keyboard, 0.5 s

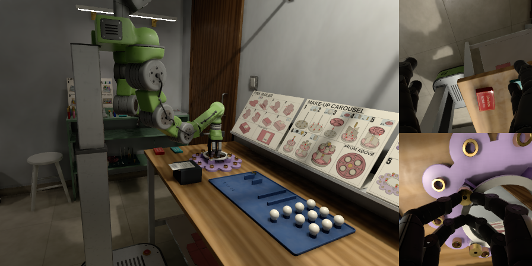R 101 466 1329, -1 100 0, -24 0 97, 10, tips 18 -12 144, 18 14 145, -18 4 146, -18 -5 145. L -339 388 1697, 0 100 0, 99 0 11, 126, tips 18 74 147, 18 -74 147, -18 -74 147, -18 74 147. Base. Camera 539, 1 25 97, 100 -4 0

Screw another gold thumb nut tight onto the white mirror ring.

R> d1 s4 e13 x10
